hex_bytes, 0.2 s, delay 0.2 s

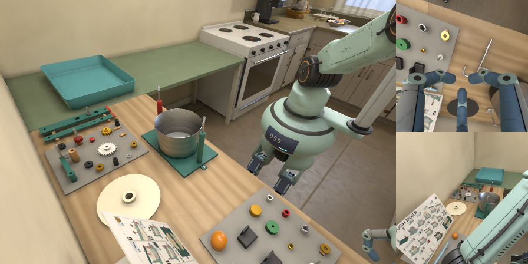R 452 493 146, -4 100 -3, 47 -1 -88, 26, tips 0 -21 133, 18 11 133, -18 11 133. Base. Camera 661, 5 64 76, 100 -7 0

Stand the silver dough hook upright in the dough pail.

8D698698D8058356E6D19800800800800800800800800800800800800
